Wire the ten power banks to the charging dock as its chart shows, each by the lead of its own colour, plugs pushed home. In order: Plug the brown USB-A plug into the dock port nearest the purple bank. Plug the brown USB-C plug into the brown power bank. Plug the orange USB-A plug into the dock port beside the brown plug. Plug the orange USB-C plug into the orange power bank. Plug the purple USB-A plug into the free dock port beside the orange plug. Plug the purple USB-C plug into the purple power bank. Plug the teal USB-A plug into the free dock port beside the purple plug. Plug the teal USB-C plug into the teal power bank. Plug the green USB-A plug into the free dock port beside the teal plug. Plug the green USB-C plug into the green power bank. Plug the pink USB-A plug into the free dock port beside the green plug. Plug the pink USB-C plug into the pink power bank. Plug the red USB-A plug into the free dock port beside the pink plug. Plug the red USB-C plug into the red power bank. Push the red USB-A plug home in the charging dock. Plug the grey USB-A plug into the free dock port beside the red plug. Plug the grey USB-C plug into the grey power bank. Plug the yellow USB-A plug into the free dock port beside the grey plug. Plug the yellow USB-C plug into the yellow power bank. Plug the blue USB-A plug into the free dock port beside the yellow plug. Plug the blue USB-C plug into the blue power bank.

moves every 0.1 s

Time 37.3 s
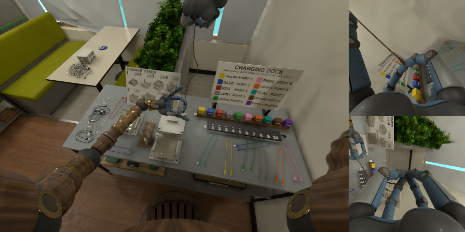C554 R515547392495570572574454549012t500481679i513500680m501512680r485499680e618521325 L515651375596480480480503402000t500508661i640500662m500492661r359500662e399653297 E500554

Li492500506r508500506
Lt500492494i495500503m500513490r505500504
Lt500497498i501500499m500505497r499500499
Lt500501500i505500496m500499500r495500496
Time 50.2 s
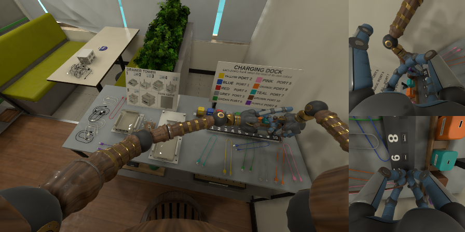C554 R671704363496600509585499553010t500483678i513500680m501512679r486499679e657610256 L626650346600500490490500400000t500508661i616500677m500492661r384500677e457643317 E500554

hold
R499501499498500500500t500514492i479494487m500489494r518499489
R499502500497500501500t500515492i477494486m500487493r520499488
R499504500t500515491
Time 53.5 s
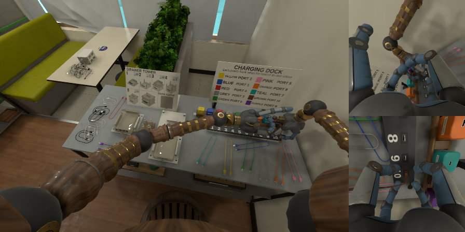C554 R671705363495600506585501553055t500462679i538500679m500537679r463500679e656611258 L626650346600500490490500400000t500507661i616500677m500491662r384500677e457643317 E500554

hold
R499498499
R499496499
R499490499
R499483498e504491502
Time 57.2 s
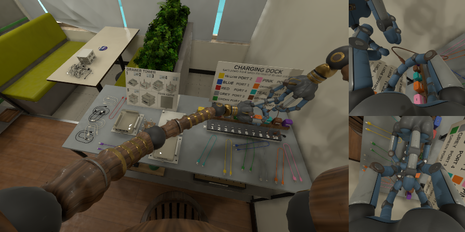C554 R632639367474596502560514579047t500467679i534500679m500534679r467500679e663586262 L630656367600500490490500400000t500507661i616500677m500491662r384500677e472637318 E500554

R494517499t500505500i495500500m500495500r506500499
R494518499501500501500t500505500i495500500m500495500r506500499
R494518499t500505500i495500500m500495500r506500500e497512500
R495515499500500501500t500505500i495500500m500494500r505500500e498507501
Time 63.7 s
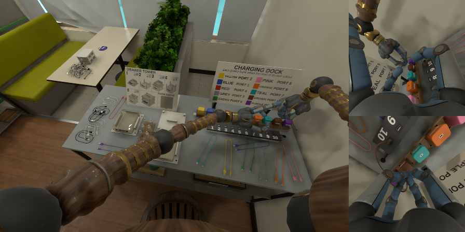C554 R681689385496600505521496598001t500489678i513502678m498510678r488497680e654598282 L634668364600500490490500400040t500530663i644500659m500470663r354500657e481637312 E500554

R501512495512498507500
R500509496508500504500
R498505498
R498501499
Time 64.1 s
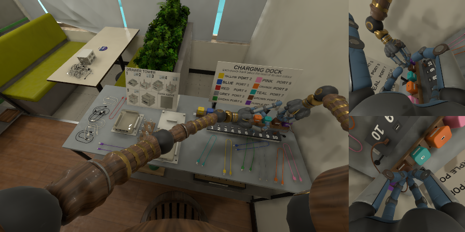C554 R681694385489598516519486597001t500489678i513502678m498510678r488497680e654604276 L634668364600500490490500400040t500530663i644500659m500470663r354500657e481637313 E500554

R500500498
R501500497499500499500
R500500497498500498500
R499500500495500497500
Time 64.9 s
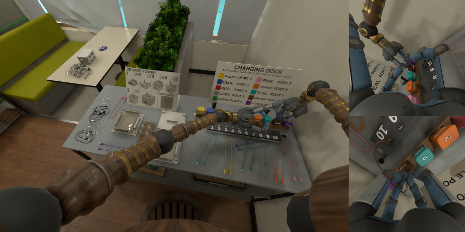C554 R681694385498600502518498598001t500489678i513502678m498510678r488497679e652600286 L634668364600500490490500400040t500530663i644500659m500470663r354500657e482637313 E500554

R497504500496500496500
hold
hold
hold
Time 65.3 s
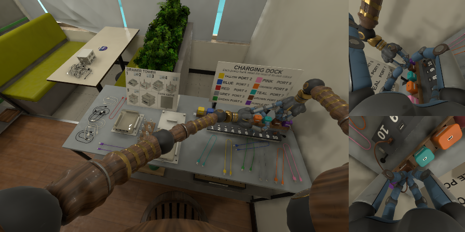C554 R681695386501600499518501598001t500489678i513502678m498510678r488497679e651599288 L634668364600500490490500400040t500530663i644500659m500470663r354500657e482636313 E500554

R499503499
R499504499500500501500
R499505499
R499507498
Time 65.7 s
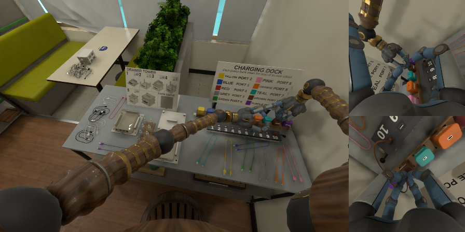C554 R681695386500600499518501598001t500489678i513502678m498510678r488497679e651599289 L634668364600500490490500400040t500530663i644500659m500470663r354500657e482636313 E500554

R498508498
R498508498
hold
hold
R499503499
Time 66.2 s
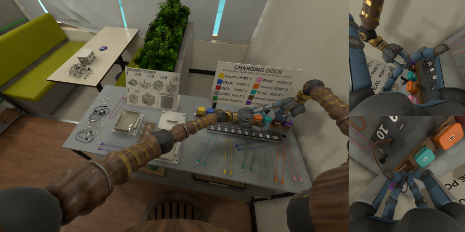C554 R681696386500600499518501598001t500489678i513502678m498510678r488497679e651600289 L634668364600500490490500400040t500530663i644500659m500470663r354500657e482636313 E500554

R499500499e498497507
R499499499e498497506
hold
R498499498
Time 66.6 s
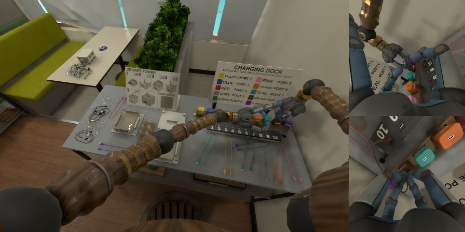C554 R681696386500600499518501598001t500489678i513502678m498510678r488497679e651599289 L634668364600500490490500400040t500530663i644500659m500470663r354500657e482636312 E500554

hold
hold
Rt500507496i488498493m502488493r515503492
Rr514503492 L497499498501500501500t500497500m500502500
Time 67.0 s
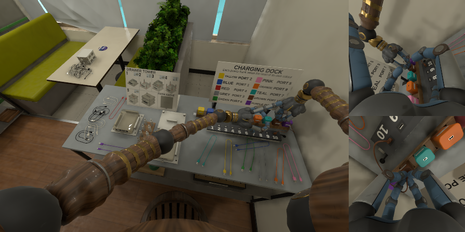C554 R681696386500600499518501598001t500489678i513502678m498510678r488497679e651599289 L634668364600500490490500400040t500530663i644500659m500470663r354500657e481637313 E500554

Rt500499498i497498496m502498496r505503495 L494500497503502503500t500495500m500505500
Rt500482502i513497500m502515500r488503499 L489501496506506505500t500495500
R499498499t500478501i523498501m502521500r473503502 L481502493512510510500t500495500m500505500
R499495499t500480501i525498502m502527502r474502501 L475504490516514514500t500496500m500505500
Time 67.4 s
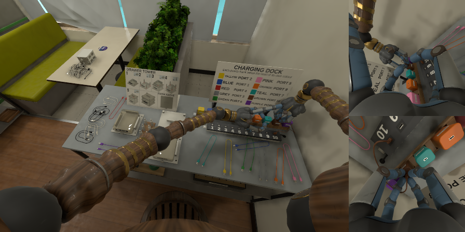C554 R681696385500600499518501598025t500475679i522500678m499520677r479499678e650599289 L629670362598510483482509402030t500524663i644500659m500475663r354500657e475635317 E500554

R498490499t500487500i516500501m501519502r479501500 L472505488519516515500t500497498i500500499m500506497r502500502
R498485498m500510501 L472504486521518515500t500499500i502500498m500502500r501500500
R499477498r498500500 L474503484522519514500i503500497r501500500
R500468498 L476501484522519513500i503500497r499500499e495468525
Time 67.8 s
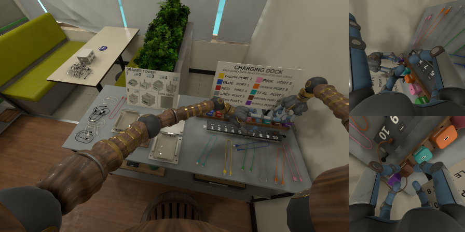C554 R681690385500600499518501598056t500462679i538500679m500537679r459500678e653596287 L618673356587537468456531416024t500522662i643500661m500478662r356500659e466627328 E500554

R499457496r503500500 L477499482522519513500i505500496
R498449493r502500500e510474496 L477497481522520513500
R497441490 L479496479522520512500
R495437487 L480495478522520512500i503500497
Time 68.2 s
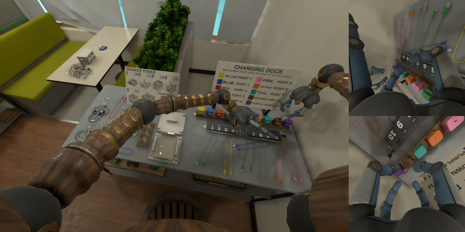C554 R681672384501600499518501598056t500462679i538500679m500538679r462500679e658585281 L609674349571560463432544440024t500522663i645500659m500478663r354500657e462613338 E500554

R491437486e509472490 L482493477522520513500e511460514
R485441489499498502500e506472494 L484490476522520513500e516456513
R470449495500496504500e503480499 L485489473521520514500e521456509
R456459501501494506500e500488504 L485488471520519515500e527456505
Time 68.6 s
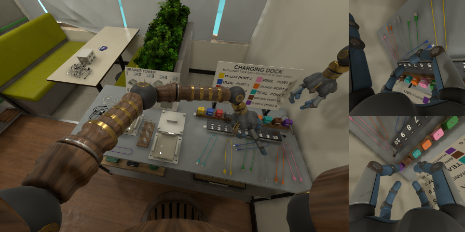C554 R673644379499600500515500599056t500462679i538500679m500538679r462500679e662574275 L600672338545584471411542483024t500522663i644500660m500478663r354500657e465596344 E500554

R447464505501493507500e498491508 L486485469520518516500e534454501
R443467506501492507500e497493512 L487484468519518518500e540454495
R442468506501492507500e496495514 L489482466517516519500e548457488
R442467506502492507500e495495516 L492481466515514519500e551464482
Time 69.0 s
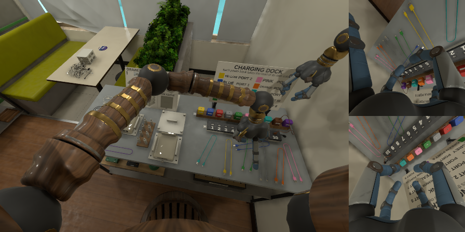C554 R650629382490599502504499600056t500462679i538500679m500538679r462500679e662570276 L594666326518598489403519515024t500522663i644500660m500478663r354500657e479577343 E500554

R442467505502492508500e495495516 L494485473512511516500e543474481
R441466504502492508500e494495517 L495490482508507511500e531484485
R441466504502492508500e493497519 L497494491
R441466504502492507500e492495521 L498497496501501502500
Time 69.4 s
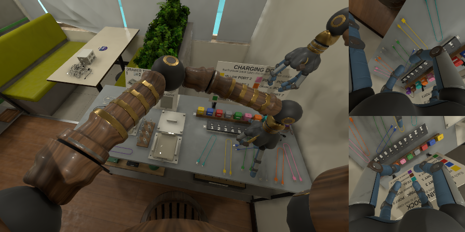C554 R625615385480598503492495600056t500462679i538500679m500538679r462500679e659567282 L591662319501600500404501527024t500522663i644500660m500478663r354500657e490568339 E500554

R441466504502492507500e491494522
R442465502502492507500e491494521
R443464501503492508500e491494521
R443465500503492508500e488494522
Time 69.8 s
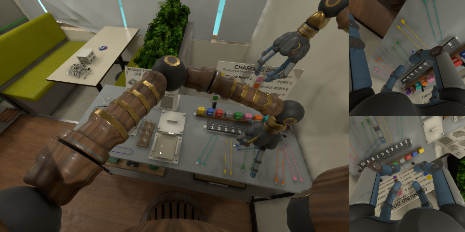C554 R601600386471596504481491598056t500462679i538500679m500538679r462500679e657563289 L592662318500600500404500528024t500522663i644500660m500478663r354500657e491568338 E500554

R443464500503492507500e488494523
R443464499503492507500e486494525
R443463499503492507500e485492525
R444464498503492507500e484492525
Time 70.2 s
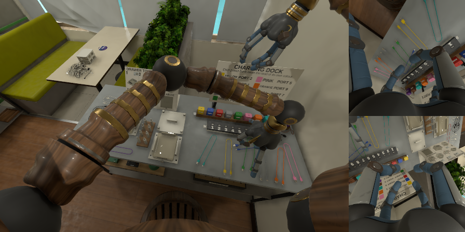C554 R576584386462592504471484594056t500462679i538500679m500538679r462500679e651558300 L591661319500600500404500528024t500522663i644500660m500478663r354500657e491568338 E500554

R444463498503493507500e483491525
R445463497503493507500e481491526
R445462496503493507500e480492526
R445462495503493507500e479491525
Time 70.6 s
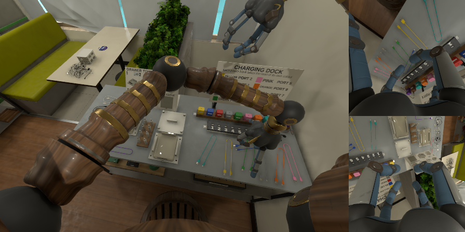C554 R552569385453588504463477590056t500462679i538500679m500538679r462500679e643553310 L592662318500600500404500528024t500522663i644500660m500478663r354500657e492568338 E500554

R445462495504493507500e478490524
R446462495504493507500e476489524
R445461494504493507500e475488523
R445462493504493507500e473488523
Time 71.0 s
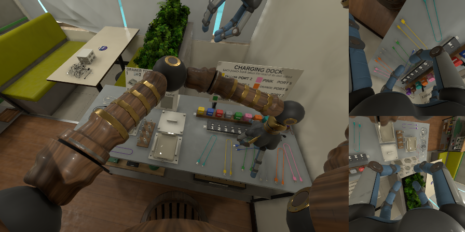C554 R529552384445583503456468584056t500462679i538500679m500538679r462500679e633546321 L592662318500600500404500528024t500522663i644500660m500478663r354500657e492568338 E500554

R446461492504494507500e472488522
R446461492504494507500e471488521
R446460491504494507500e469486520
R447460491504494507500e467485519
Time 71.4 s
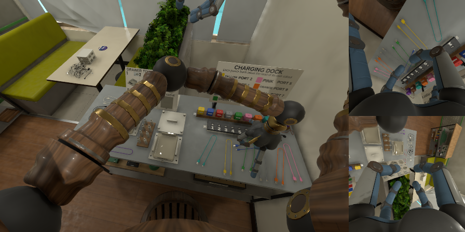C554 R505535381437578501452460578056t500462679i538500679m500538679r462500679e619538330 L592662318500600500404500528024t500522663i644500660m500478663r354500657e492568338 E500554

R448461491504494507500e467486517
R451464491504495507500e469488515
R463472492503497506500e476492511
R476481494502498504500e485496506
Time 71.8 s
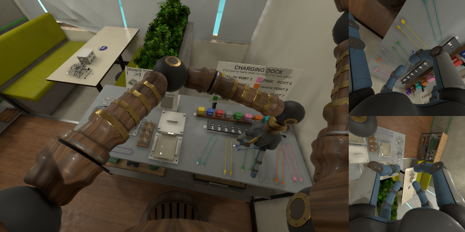C554 R485519378431572500450452572056t500462679i538500679m500538679r462500679e606531336 L592662318500600500404500528024t500522663i644500660m500478663r354500657e493568337 E500554

R489491496
hold
hold
hold
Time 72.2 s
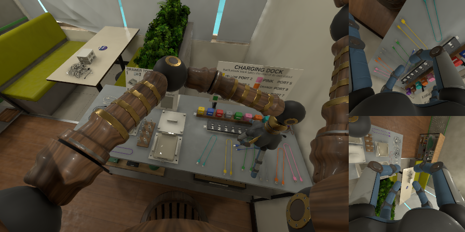C554 R483517377429571500450450571056t500462679i538500679m500538679r462500679e604530336 L592662318500600500404500528024t500522663i644500660m500478663r354500657e492568337 E500554

hold
hold
R497500498
R497500497
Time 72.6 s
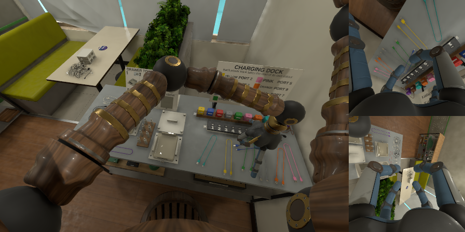C554 R483517377429571500450450571056t500462679i538500679m500538679r462500679e604530336 L592662318500600500404500528024t500522663i644500660m500478663r354500657e492568338 E500554

R497500497
hold
hold
B500499499
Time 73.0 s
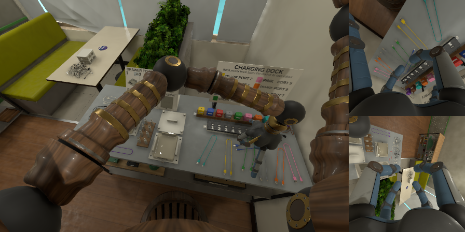C554 R482517377429571500450450571056t500462679i538500679m500538679r462500679e604530337 L592662318500600500404500528024t500522663i644500660m500478663r354500657e492568338 E500554

B499492494
B497480487
B495469479
B494461473
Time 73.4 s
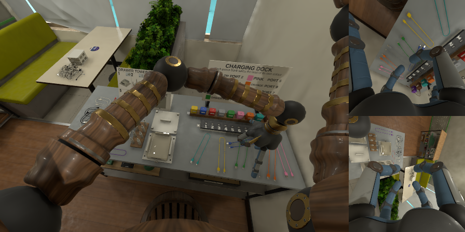C554 R483517376430571500450451571056t500462679i538500679m500538679r462500679e604530337 L594661318501600500404501528024t500522663i644500660m500478663r354500657e492568337 E500554

B493456468
B492453467
B492455468
B493460472
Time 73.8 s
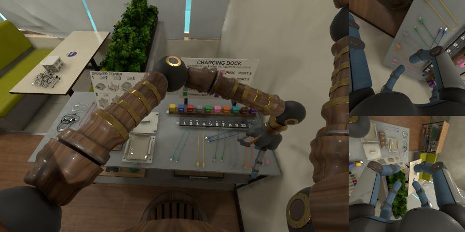C554 R482517377429570500451450571056t500462679i538500679m500538679r462500679e599530338 L592662318500600500404500528024t500522663i644500660m500478663r354500657e487568338 E500554

B495467476
B496477483
B498488491
hold
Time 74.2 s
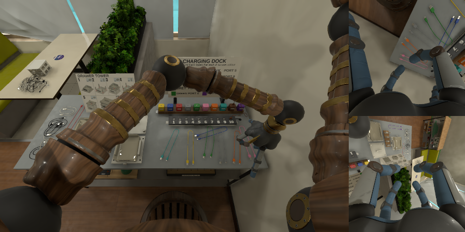C554 R481517377429570500450450571056t500462679i538500679m500538679r462500679e601530337 L591662319500600501404500528024t500522663i644500660m500478663r354500657e489568338 E500554

hold
hold
hold
hold
